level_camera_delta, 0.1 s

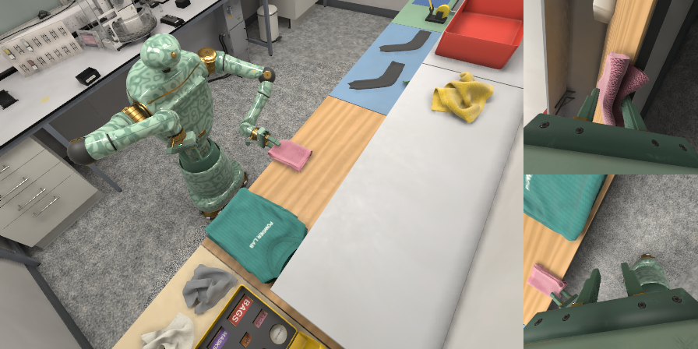R -390 828 663, 19 97 -14, -97 17 -16, 38. L -45 1032 867, 79 14 -60, -12 99 8, 40. Base. Camera 1054, -10 82 56, 99 12 0

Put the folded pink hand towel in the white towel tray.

R500500500 L499506501502500503460
